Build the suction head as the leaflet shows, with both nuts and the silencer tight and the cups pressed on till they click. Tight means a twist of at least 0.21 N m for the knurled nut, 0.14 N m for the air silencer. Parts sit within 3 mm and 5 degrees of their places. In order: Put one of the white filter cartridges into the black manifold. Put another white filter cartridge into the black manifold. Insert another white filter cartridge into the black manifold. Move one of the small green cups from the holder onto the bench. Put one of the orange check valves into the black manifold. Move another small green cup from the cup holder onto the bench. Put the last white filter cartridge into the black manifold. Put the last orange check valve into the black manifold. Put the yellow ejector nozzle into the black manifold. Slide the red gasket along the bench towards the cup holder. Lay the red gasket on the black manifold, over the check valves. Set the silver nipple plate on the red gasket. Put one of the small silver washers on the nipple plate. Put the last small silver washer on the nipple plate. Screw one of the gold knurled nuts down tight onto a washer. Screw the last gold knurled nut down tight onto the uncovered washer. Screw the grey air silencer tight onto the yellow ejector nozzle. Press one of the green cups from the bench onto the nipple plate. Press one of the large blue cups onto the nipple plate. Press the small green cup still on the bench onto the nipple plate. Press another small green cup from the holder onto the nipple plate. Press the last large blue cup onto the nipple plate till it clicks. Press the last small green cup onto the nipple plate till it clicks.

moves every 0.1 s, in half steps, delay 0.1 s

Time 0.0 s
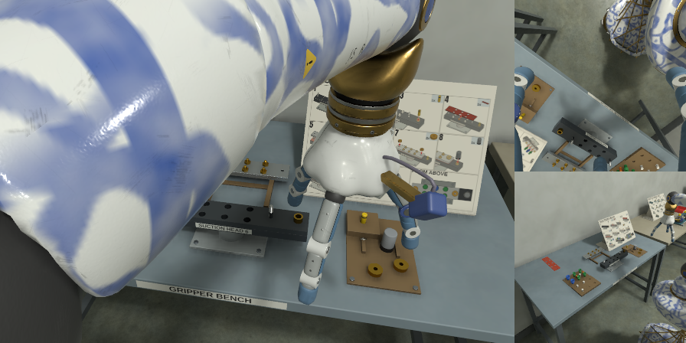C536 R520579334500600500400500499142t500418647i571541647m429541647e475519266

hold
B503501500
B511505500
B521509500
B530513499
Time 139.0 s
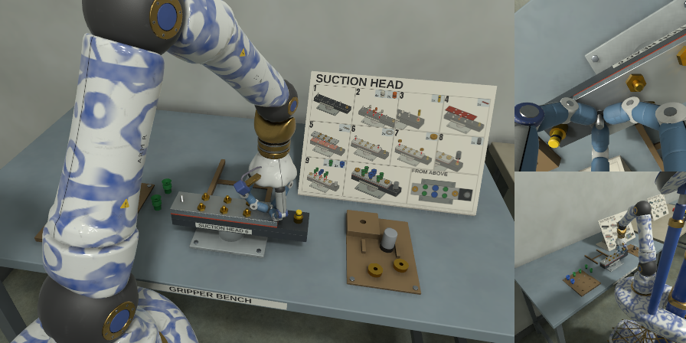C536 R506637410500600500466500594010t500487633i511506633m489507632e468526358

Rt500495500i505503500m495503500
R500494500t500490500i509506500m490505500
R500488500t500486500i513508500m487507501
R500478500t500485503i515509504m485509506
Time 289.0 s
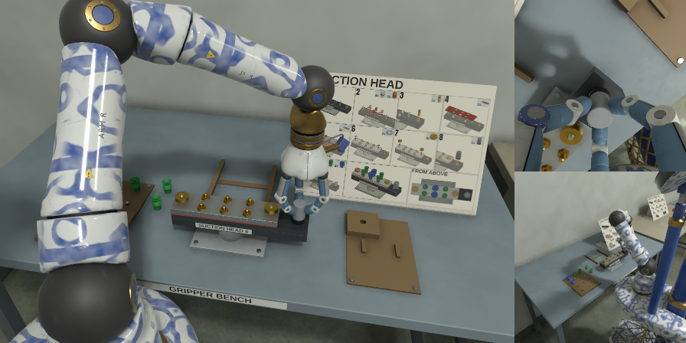C536 R520631408500600501492501400021t500481646i515509646m483509646e446541387

R500494500500612500500
R500494500500612500500
R501494498500602500500
R501494498500564500500
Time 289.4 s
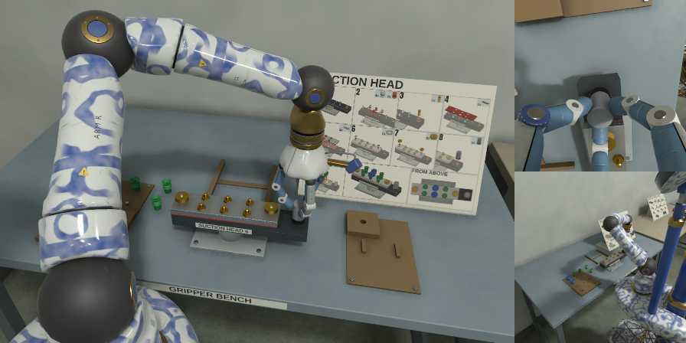C536 R520631407500600501421500438021t500482646i515509646m483509646e442549395

R502494501500524500500
hold
hold
R500500500500500500500
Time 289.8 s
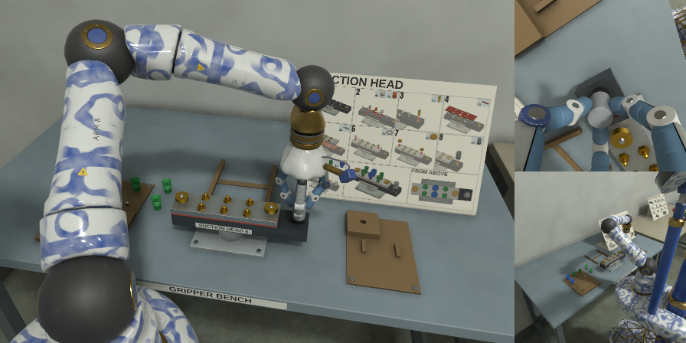C536 R520631407500600500407500464021t500482646i515510646m483510646e441552397

Rm517487489
hold
hold
R500500500
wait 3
Rt500513494i483490490m516488490
R500496500t500506498i491495496m508494496
R503494500t500499500i499500500m500500501
R503494500i501501500m499501500
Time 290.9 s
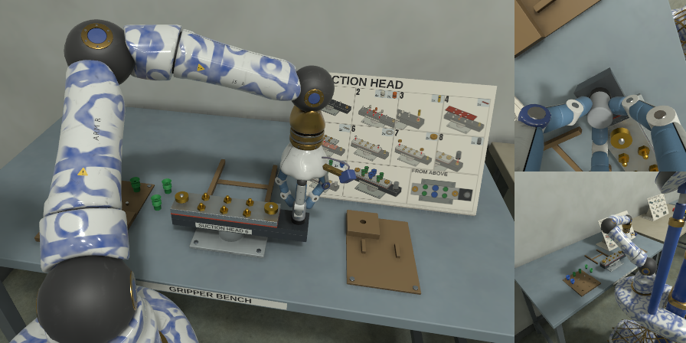C536 R520631407500600500407500463021t500481646i515509646m483509646e441552397

R500496500500492500500t500499499i501501499m499500499
R500498500500454500500t500498500i501500499m499500499
R500498500500412500500t500496500i502501499m498501499
R500500500500392500500t500494500i506503500m495503500
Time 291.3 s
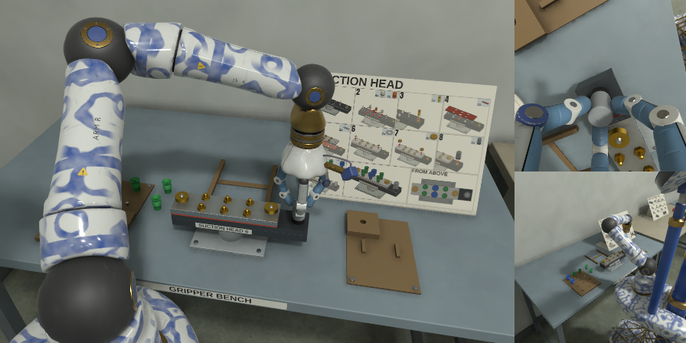C536 R520631408500600500413500451026t500480646i517511646m481510646e442550396

R498500499500390500500t500495500m496503500
R498500499500390500500e515466469
R500498500500388500500i502500500
R500500500500388500500
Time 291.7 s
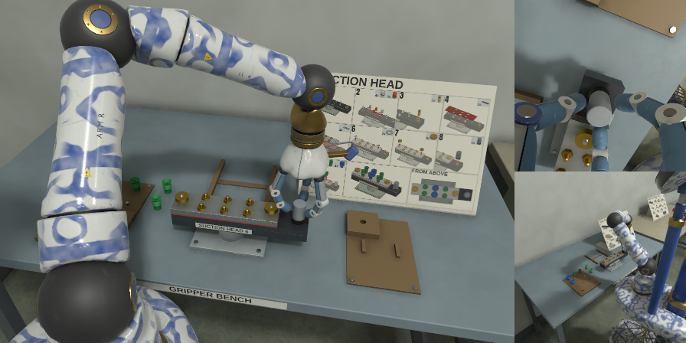C536 R520631407500600501476501403037t500474646i522514646m477513646e446542388

R501500498501390498500
R500500500501390498500
R500498500500390500500
R500498500500390500500e520482473
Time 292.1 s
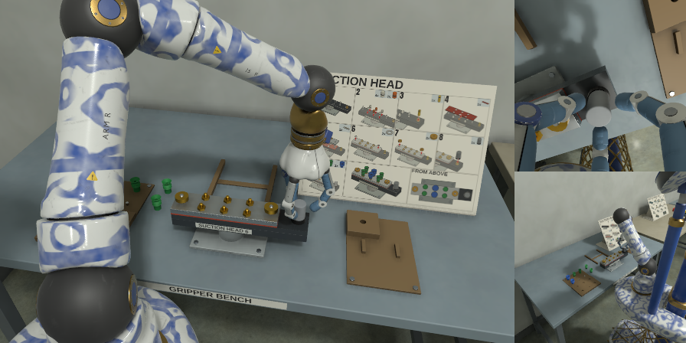C536 R520631407500600501556501417038t500474646i523513646m476514646e451535381

R500500500500390500500
R497500500500390500500
R500500500500390500500
R500500500500390500500
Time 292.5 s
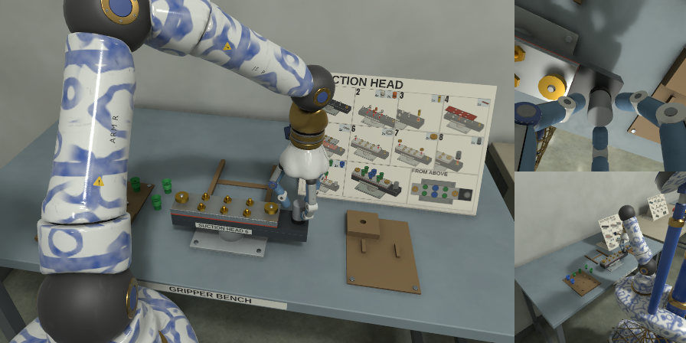C536 R520631408500600501599500484038t500474646i523513646m476514646e455531374

R500500500500390500500
R500498500500390500500
R500500500500390500500
R500500500500388500500
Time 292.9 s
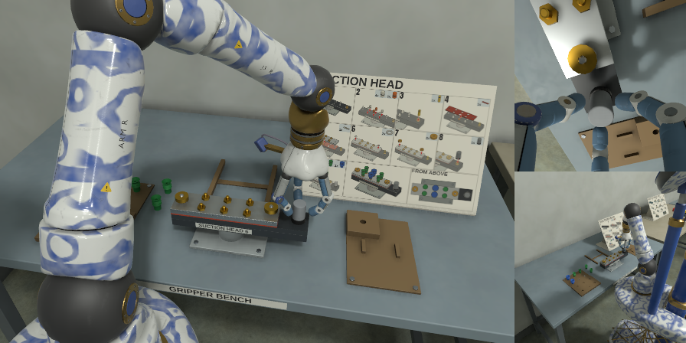C536 R520631407500600501579500562038t500474646i523513646m476514646e460529369

R500500500500388500500
R500498500500390500500e511496488
R500500500500390500500
R500500500500390500500
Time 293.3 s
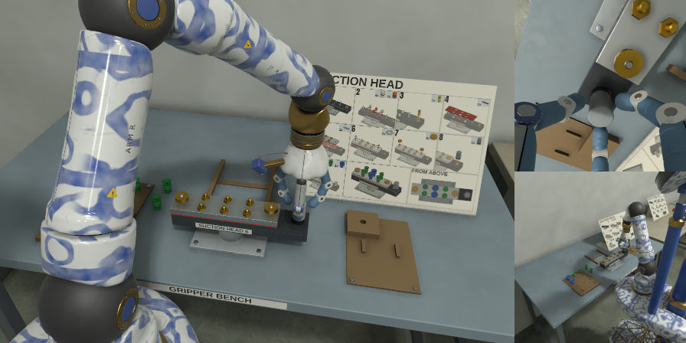C536 R521630407500600501508499600038t500474646i523513646m476514646e464528365

R500500500500390500500
R500500500500390500500
R500500500500388500500
R500500500500388500500
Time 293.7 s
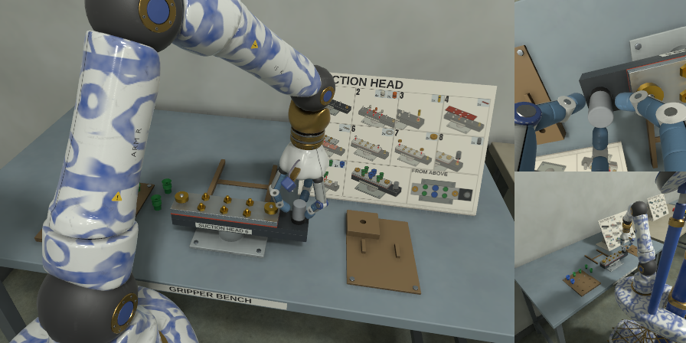C536 R521631407500600501432499574038t500474646i523513646m476514646e467527362

R500500500501390498500
R499500502501390498500
R498498499500396500500
R498498499500436500500
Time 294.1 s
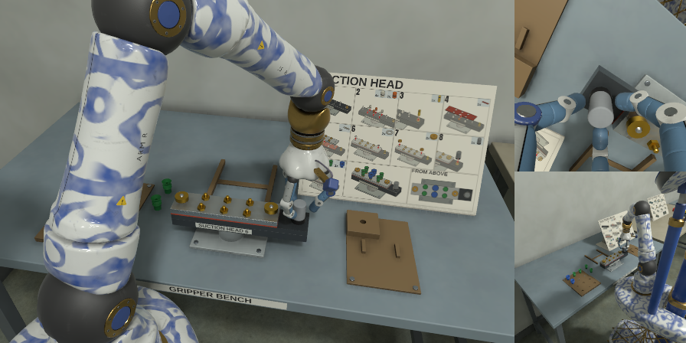C536 R520631408500600501400500500038t500474646i523513646m476514646e469526359

R500500500500476500500
R500500500
hold
Rt500502500i498499500m502499500
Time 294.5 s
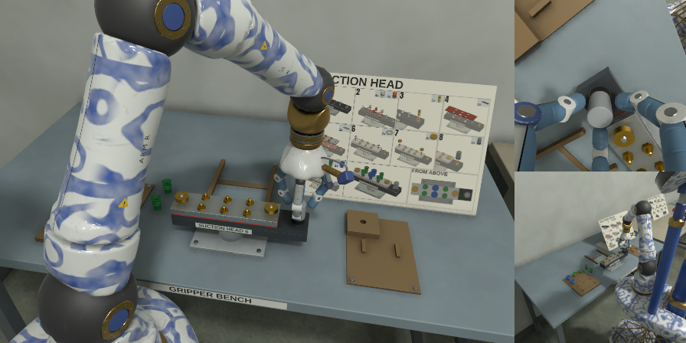C536 R520631407500600501404500471038t500474646i523513646m476514646e470526358

Rt500504500i496498500m504498500
R500500500500502500500t500504500
Rt500504500i496498500m504498500
Rt500504500i496498500m504498500
Rt500504500i496498500m504498500
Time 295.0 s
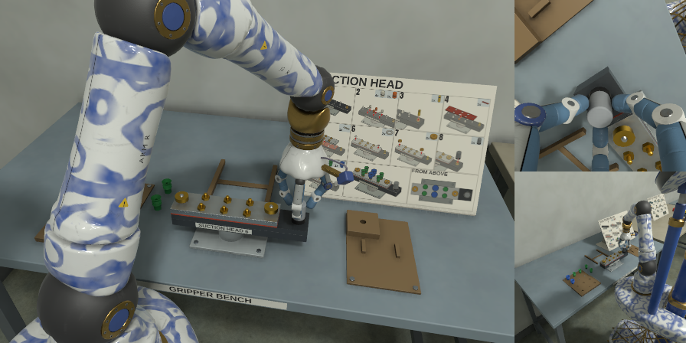C536 R520631407500600501404500471029t500478646i519511646m480512646e470526358

Rt500502500i496498500m504497500
Rt500499500i498499500m500499500
R500500500500506500500t500506498i493496497m507496497
R502500501500544500500t500512495i487492493m514492493
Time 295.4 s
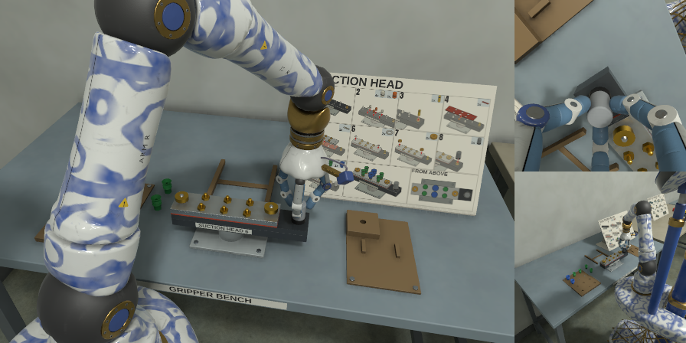C536 R520631407500600501404500472024t500479647i517510647m482510647e470526358

R502500501500586500500t500516493i482489489m519489489e487502515
R500498500500608500500
R500498500500612500500i481490489m517488489
R500498500500612500500i481491489
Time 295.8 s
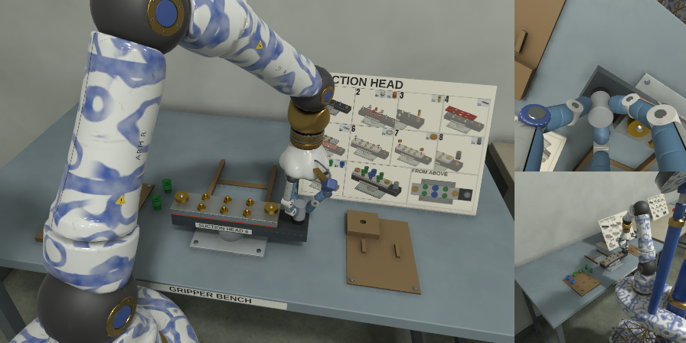C536 R520631408500600501403500524021t500482646i516508646m485510646e468527361

R500498500500610500500
R500498500500612500500m516488490
R500498500500612500500
R501498498500612500500
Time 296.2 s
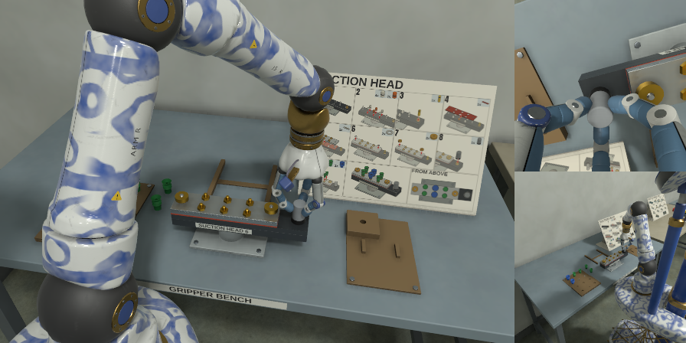C536 R520631408500600501452500588021t500482646i516508646m485510646e466527363

R501498498502610501500
R501498498502610501500
R501498498500612500500e479508522
R500498500500612500500
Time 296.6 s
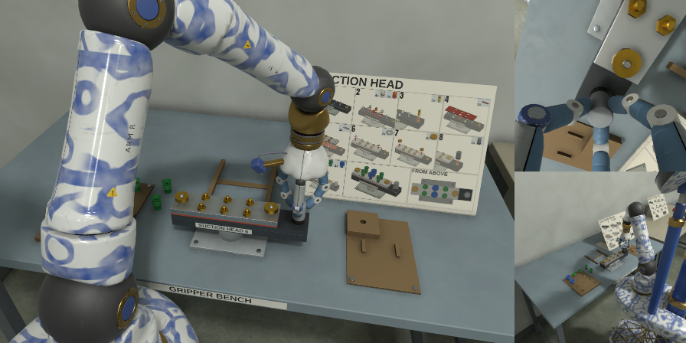C536 R520631408500600501532499595021t500482646i516509646m485510646e463528366

R500498500500610500500
R501498498500610500500i481492489m516487490
R503498500500612500500
R501498498500612500500
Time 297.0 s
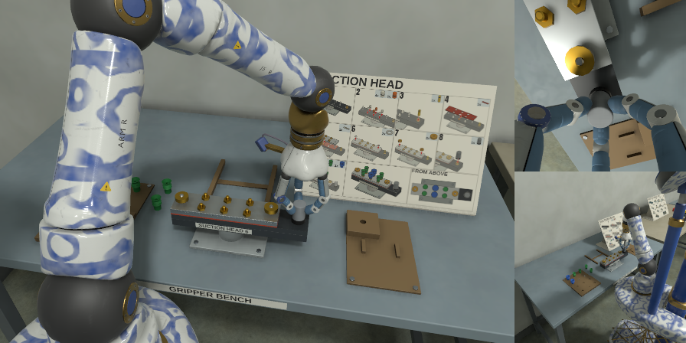C536 R520631408500600501591500541021t500482646i516508646m485510646e459530371

R501496498500610500500
R501496498500610500500e473516530
R501496498500610500500
R501496498500612500500
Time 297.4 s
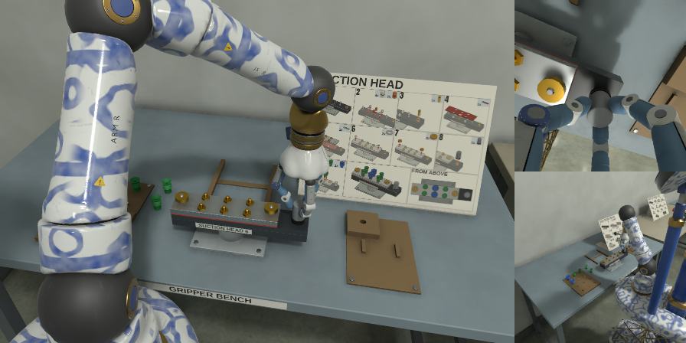C536 R520631408500600501592501461021t500481646i516509646m484509646e454533376

R501496498500612500500
R501496498500612500500
R501496498500610500500
R501496498500610500500
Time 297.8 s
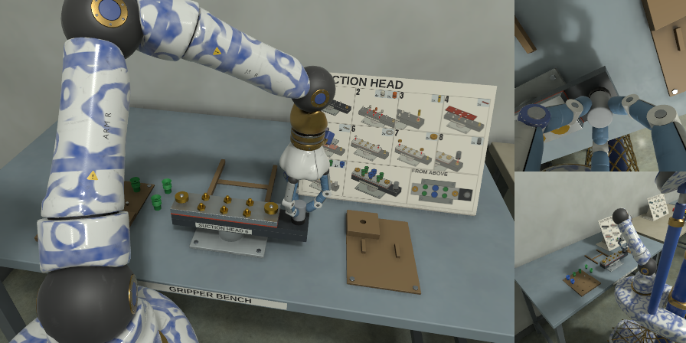C536 R520631408499600501533501406021t500481646i516509646m484509646e449537383

R501496498498612499500e475536538
R501496498500612500500
R502496501500610500500
R503494500500610500500
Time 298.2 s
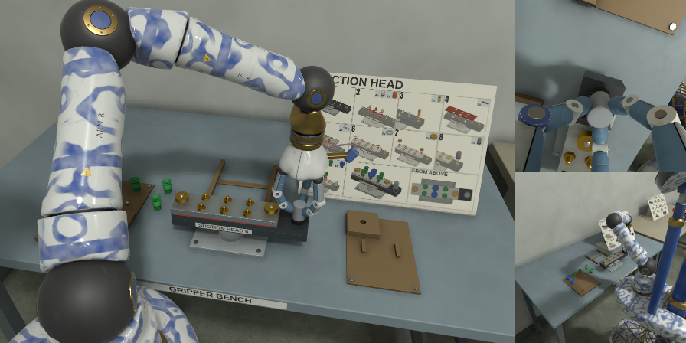C536 R520631408500600501453501412021t500481646i515509646m483509646e445544391

R502494501500602500500e483540530
R502494501500566500500
hold
hold
